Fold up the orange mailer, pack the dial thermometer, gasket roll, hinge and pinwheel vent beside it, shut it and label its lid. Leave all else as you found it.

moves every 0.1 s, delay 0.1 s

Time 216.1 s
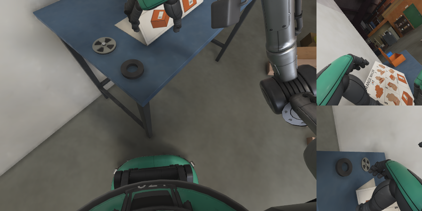C564 R500547329502591542400500506084t515498625i521596625m504596625r488597622l473596606e579560293 L473502339536574556460567437096t515512623i521394624m504394626r487393622l473397603e400551275 E495550

B508540454
B510547446
B511552438
B513557432
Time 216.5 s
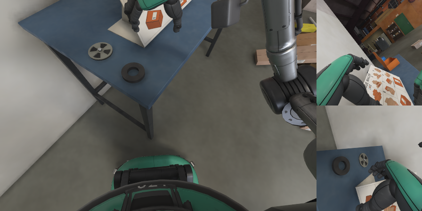C564 R500547329502591542400500506084t515498625i521596625m504596625r488597622l473596606e579560293 L473502339536574556460567437096t515512623i521394624m504394626r487393622l473397603e400551275 E495550

B514561427
B515565424
B515567421
B516568420
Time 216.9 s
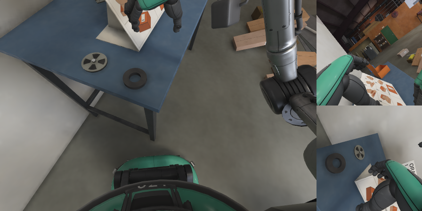C564 R500547329502591542400500506084t515498625i521596625m504596625r488597622l473596606e580560293 L473502339536574556460567437096t515512623i521394624m504394626r487393622l473397603e400551275 E495550

B516568420
B516566421
B515564424
B514561428
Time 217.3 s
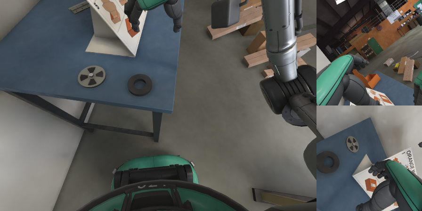C564 R500547329503591542400500506084t515498625i521596625m504596625r488597622l473596606e580560293 L473502339536574556460567437096t515512623i521394624m504394626r487393622l473397603e401551275 E495550

B512556434
B511551440
B509545447
B508538455
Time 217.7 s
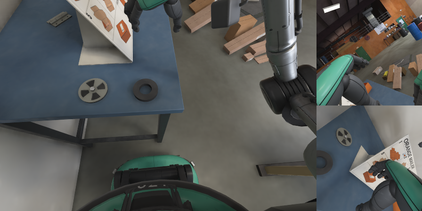C564 R500547329503591542400500506084t515498625i521596625m504596625r488597622l473596606e580560293 L473502339536574556460567437096t515512623i521394624m504394626r487393622l473397603e401551275 E495550

B506530464
B504523473
B502514483
B501506493
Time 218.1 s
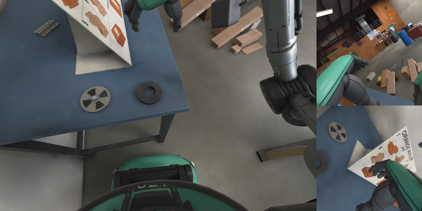C564 R500547329503591542400500506084t515498625i521596625m504596625r488597622l473596606e580560292 L473502339536574556460567437096t515512623i521394624m504394626r487393622l473397603e401551275 E495550

hold
hold
hold
hold
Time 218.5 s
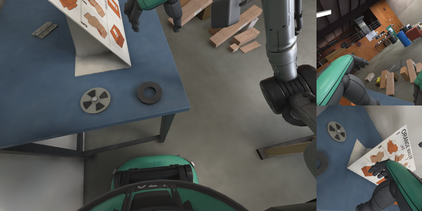C564 R500547329503591542400500506084t515498625i521596625m504596625r488597622l473596606e579560292 L473502339536574556460567437096t515512623i521394624m504394626r487393622l473397603e400551275 E495550

hold
hold
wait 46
Li499500500m500511500r500504501
Li497500500m500539491r500524499l500511505
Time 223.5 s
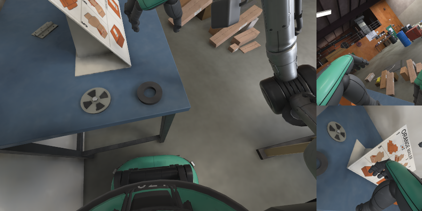C564 R500547329503591542400500506084t515498625i521596625m504596625r488597622l473596606e580560292 L473502339536574556460567437096t515512623i521394624m504394626r487393622l473397603e400551275 E495550

Li495500499m502557468r501558480l504542503
Lm503547452r502559455l507561480
Lm503523460r503538448l506549454
Li499499500r502510464l503521456
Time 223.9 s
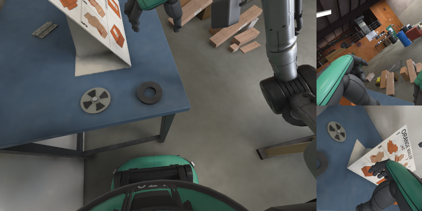C564 R500547329503591542400500506084t515498625i521596625m504596625r488597622l473596606e580560292 L473502339536574556460567437074t515512623i516395624m505451595r488450602l476441606e400551275 E495550

Lm500501494l500501476
Ll500499495
Ll501500498
Ll500500498
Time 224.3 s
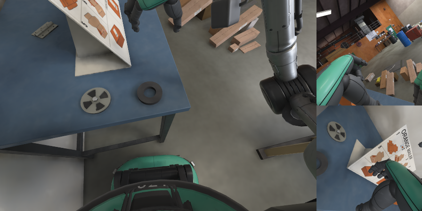C564 R500547329503591542400500506084t515498625i521596625m504596625r488597622l473596606e580560292 L473502339536574556460567437072t515512623i515394624m506456575r490460566l479462562e400551275 E495550

Ll500500498
R500500499t500498500i500502500m500502500r500502500l500502499 L499499500t500494502i500502501
R499506494497500500500t500494500i500504501m500505500r500506500l500505497 L489498502498496500500t500487502i500507502l500500499
R497513487493501501500 L475496504495492499500t500485500i500511501
R495521479490502501500i500503500 L462495507493488499500t500488497i500512501
R494528474487502501500 L454495508491485499500t500491492i500512495
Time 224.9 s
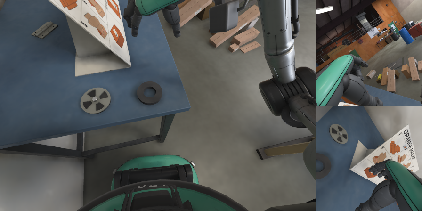C564 R499550326502593537400500506093t515492624i521601626m504601625r487602622l473598606e580562291 L468502340533576556464565433056t515500625i515401626m506456575r490460566l478461560e399549274 E495550

R494531471486502501500 L449497508491484498500t501489484i500512487
R494531470485502501500 L448500508491483498500t501490486i501512483
R494530471485502501500 L448504508492482498500t501490490i501510488
R495529474486502502500 L448506507492482498500t500494496i501510494
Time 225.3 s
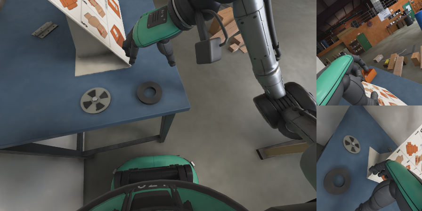C564 R497563314502598518400500509095t515492624i521602626m504601625r487603622l473598606e580569285 L446501343523583551483555418033t516486610i516419613m506456575r490460566l478461560e393545270 E495550

R496523479489501501500 L448510507493482498500i500503498
R497516484492501501500 L449512507493482498500t500496499i500504499
R498509491 L451516508493482498500t500497499i501503499m500500499r500500499
R499503497499500500500 L453519508494482498500t500502500i500501500r500500499
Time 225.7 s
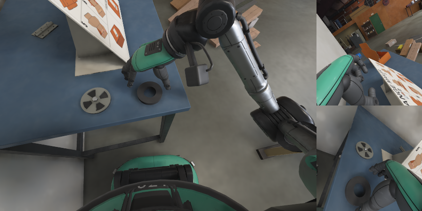C564 R495574304500600501401500512095t515492624i521602626m504601625r487603622l473598606e581575279 L423505346513587547509546412023t516480606i517427607m506456575r490460566l478461560e387544264 E495550

R500500500 L455523508494482498500t500501500i500501500
L457526509494482499500t500494499i501507498m500500498r500500499l501499498
L460529510494482499500t500498500i500501500m500500501r500500501l501500500
L463531511494482499500t500496499i500503499m499500500r499500500
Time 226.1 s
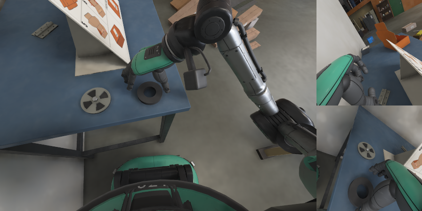C564 R494574303500600500401500512095t515492624i521602626m504601625r487603622l473598606e581576279 L403515350505591541534537413020t516478606i517430607m506456573r490460565l479461559e384545259 E495550

L467534513494482499500t500501501i499496502m500500501r500500501l500500501
L471537514494482499500
L476540516493482499500t500502501
L480542518493482499500
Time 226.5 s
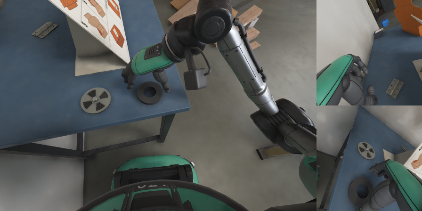C564 R494574303500600500401500512095t515492624i521602626m504601625r487603622l473598606e581576279 L388530355497595532557528423018t517476606i517430608m506456574r490460566l479461559e384547258 E495550

L484543520492482498500
L489545522492483498500
L494547525492484498500
L499548526491484497500
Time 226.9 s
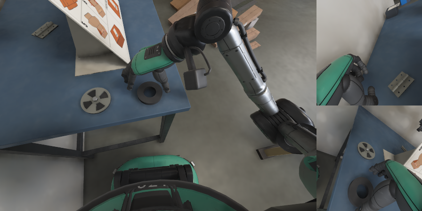C564 R495574303500600500401500512095t515492624i521602626m504601625r487603622l473598606e581576279 L380550363494598519576517438019t516477607i517429608m506456574r490460566l479461560e390550265 E495550

L504546527492484496500
L507544528492486496500
L509536524494489496500
L509526518496492497500
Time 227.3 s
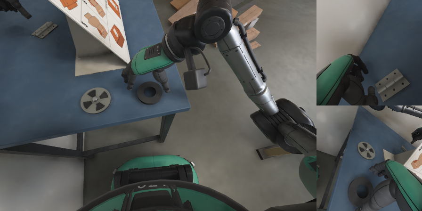C564 R494574303500600500401500512095t515492624i521602626m504601625r487603622l473598606e581576279 L380570374497600505589505455019t516477607i517429608m506456574r490460566l479461560e404549278 E495550

L506514511498495499500
L503505504
L500500500500500500500
hold
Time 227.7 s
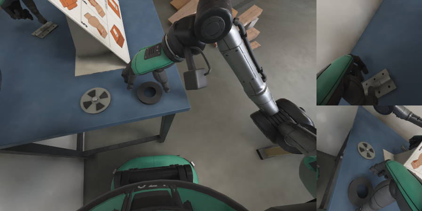C564 R494574303500600500401500512095t515492624i521602626m504601625r487603622l473598606e581576278 L383578379500600500593500463019t516477607i517429608m506456574r490460566l479461560e412546285 E495550

R500500500 L500500500
R500507500 L503506500
R500514500 L504514500500501500500
R501516500 L504515500500502500500
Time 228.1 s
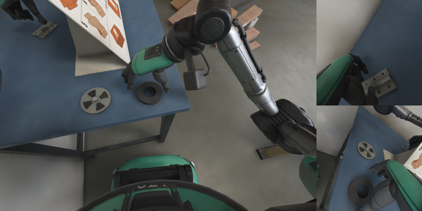C564 R494576303500600500401500512095t515492624i521602626m504601625r487603622l473598606e582576278 L383579379500600500593500463019t516477607i517429608m506456574r490460566l479461560e412546285 E495550

R500513499 L502512501
R500511499 L501511500
R500510499 L500510499
R500506500 L500506500
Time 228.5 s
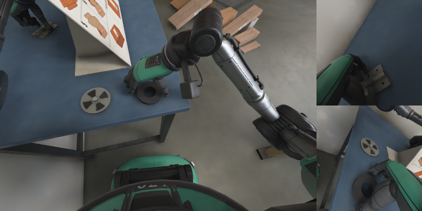C564 R494582303500600500401500512095t515492624i521602626m504601625r487603622l473598606e584578275 L384585379500600500592500461019t516477607i517429608m506456574r490460566l479461560e412549284 E495550

R500502500
Rm500501500
Rt500502500i500501500m500498500r500499500l499497501 Lt501498500i500501500
Rt500505500i500498500m500495500r500496500l499494503 Lt501495500i501505500
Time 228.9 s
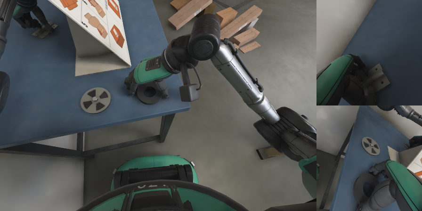C564 R494583303499600501401499512095t515492624i521602626m504601625r487603622l473598606e584578274 L384586379500600500592501461019t516477606i517429607m506456574r490460566l479461560e412549284 E495550

Rt500505500
Rt500505500m500494500r500496500l499494502 Li500499500
Rt500505500m500494501r500496500l500495501
Rt500505500m500494501r500496500l500495500 Lt500498500
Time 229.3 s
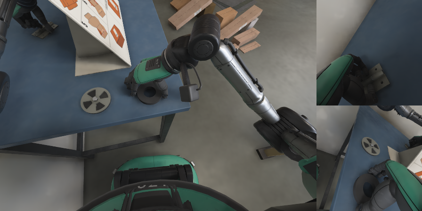C564 R494583303499600501401499512086t515497624i521597627m504598625r488599622l472591609e584578274 L384586379500600500592500461013t517473606i518433607m506456574r490460566l479461560e412549284 E495550

Rt500506500i500507498m500494500r500496500l500496500
Rt500506500m500495500r500496500l500496500 Lt501498500
Rt500506500m500495500r500496500l500495500 Lt501497501
Rt500506500m500495500r500496500l500495500
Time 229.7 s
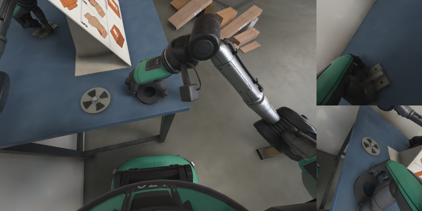C564 R494583303500600500401499511080t515502624i521600626m504594625r488593622l473584609e584578274 L384587379500600500592500461013t517471606i517431607m506456574r490460566l479461560e412549284 E495550

Rt500506500r500496500l500496500
Rt500506500m500495500r500496500l500495500 Lt500499500
Ri500499500m500499500r500502500l499506500
Rt501520499i500492502m500495500r500503500l500516498 Lt500499500
Rt502535495i500484503m500491500l500515498 Lt500501501
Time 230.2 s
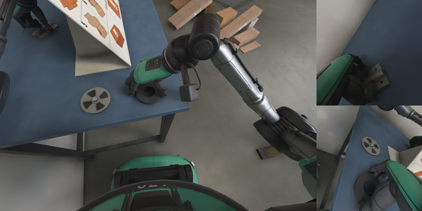C564 R494583303500600500401500511076t515505624i521601626m504591625r488589622l473578609e584578274 L384587379500600500592500461010t518468606i517430607m506456574r490460566l479461560e412549284 E495550

Rt502540492i500485502m500487499r500497500 Lt500497498i500506499m500500499r500500499l500500499
Rm500486499r500495500 Lt501490495i502513496m500500497r500500497l500500497
Rt502539491i499485501m500483498l500499501 Lt502482490i504519491l501500497
Rr500495500 L500501500t502485492i503514493m500500497r500500497
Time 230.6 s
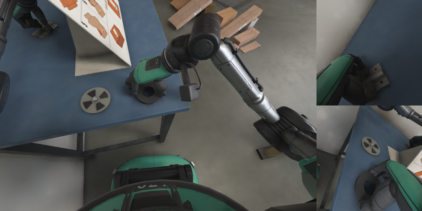C564 R494583303500600500401500511069t516509624i521595627m504592625r487591622l473593608e584578274 L384587379500600500592500461005t518466605i518436605m506456573r490460565l479461558e412550284 E495550

Lt502485493i502513494m500500497r500500497l501499498
Li501514494m500500497l501500498
Lt502485492i502515493m500500497r500500497l500500498
Lt502484490i503517491m500500497r500500497l500500498
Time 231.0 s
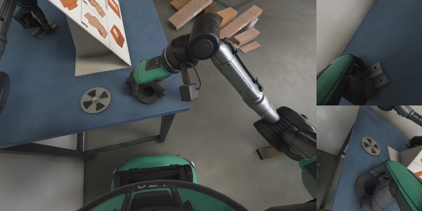C564 R494583303500600500401500511069t516509625i521595627m503591625r487590622l473591609e584578274 L384587379500600500592500461000t518462605i519438606m506456569r490460561l479460555e412550284 E495550

hold
R500499500 L500499500t501483489i497517490m500500497r500499497l500499498
R500494500 L499494499e496495500
R500477500 L499477500
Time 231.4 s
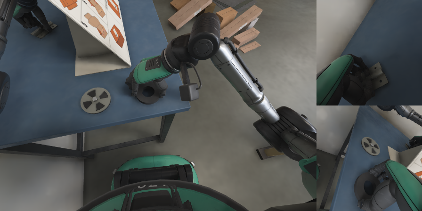C564 R494583303500600500401500511069t516509625i521595627m503591625r487590622l473591609e584578274 L384586379500600500592500461000t517462605i519439607m506456566r491460558l479460553e412550284 E495550

R500459500 L500457500t504482488m500499498r499499499l500499499
R501458499t500539491m502484499r501496500 L501454499
R501468499 L500466499
R500482500e490495510 L500482500i501517489r500499499l500499499
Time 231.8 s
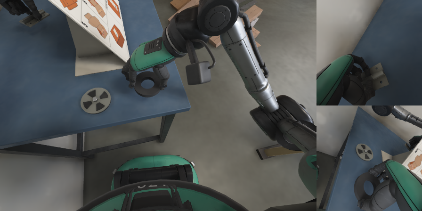C564 R495569303500600500401500512069t516509625i521594627m503591625r487590622l473591609e580574281 L384573379500600500592500461000t517462606i521439607m506455563r490458557l478459552e411544285 E495550

L500493500
R500499500
hold
hold
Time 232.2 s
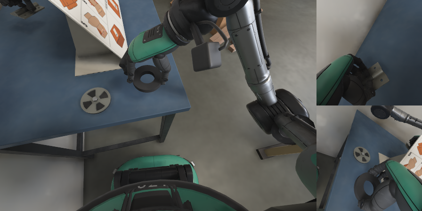C564 R495565303500600500401500512069t515509625i521594627m504591625r487590622l473591609e578572284 L384568379500600500592500461000t518462606i518439607m506455563r490458556l478458551e411542286 E495550

hold
hold
R501500499
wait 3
L502488492502504500500
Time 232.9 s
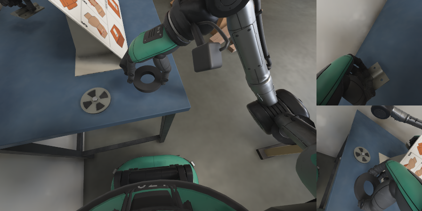C564 R495565303500600500401500512069t515509625i521594627m504591625r487590622l473591609e578572284 L384568379500600500592500461000t518462606i518439607m506455563r490458556l478458551e411542286 E495550

L504477484504510500500
L505467477506514500500
L506461473507516501500
L507457471507517501500e471504473
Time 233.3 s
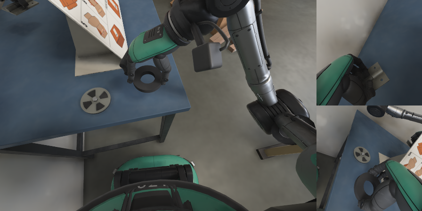C564 R495565303500600500401500512069t515509625i521594627m504591625r487590622l473591609e578572284 L385560373500600505587503450000t518462606i518439607m506455563r490458556l478458551e403546279 E495550

Ri498487502m501484498 L509457472507518501500
L510457473507518501500
L511456474507518501500
L512456475507518501500
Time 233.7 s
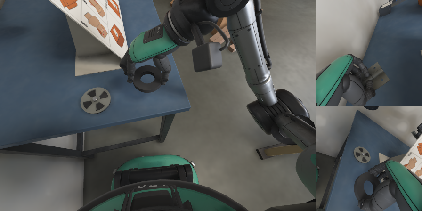C564 R495565303500600500401500512069t515509625i520594627m504591625r487590622l473591609e578572284 L389542362500599517571512431000t518462606i518439607m506455563r490458556l478458551e392547269 E495550

L514457477507518502500
L517458479507517502500
L520458480508517502500
L524461482508517502500
